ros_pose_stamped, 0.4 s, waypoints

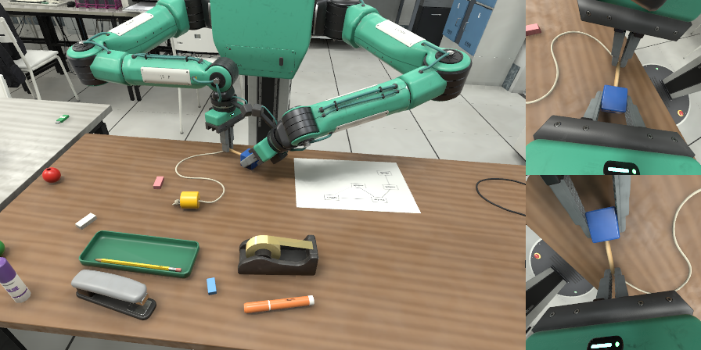R 457 -32 30, 1 3 -100, 91 -42 0, 7. L 493 44 22, -30 -62 -73, -90 43 1, 39. Base. Camera 1204 195 525, -78 -13 -61, -18 98 2
right_pose: {position: {x: 0.4567, y: -0.0319, z: 0.0303}, orientation: {x: -0.843, y: -0.538, z: -0.013, w: 0.007}}
right_gripper: {position: 0.0066}
left_pose: {position: {x: 0.4930, y: 0.0437, z: 0.0217}, orientation: {x: 0.499, y: -0.784, z: 0.196, w: 0.313}}
left_gripper: {position: 0.0395}
base: {forward: 0.0000, left: 0.0000, turn_left: 0.000}

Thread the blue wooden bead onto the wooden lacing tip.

right_pose: {position: {x: 0.4585, y: -0.0290, z: 0.0297}, orientation: {x: -0.843, y: -0.538, z: -0.014, w: 0.007}}
right_gripper: {position: 0.0003}
left_pose: {position: {x: 0.4930, y: 0.0436, z: 0.0218}, orientation: {x: 0.499, y: -0.784, z: 0.196, w: 0.313}}
left_gripper: {position: 0.0000}
base: {forward: 0.0000, left: 0.0001, turn_left: 0.000}
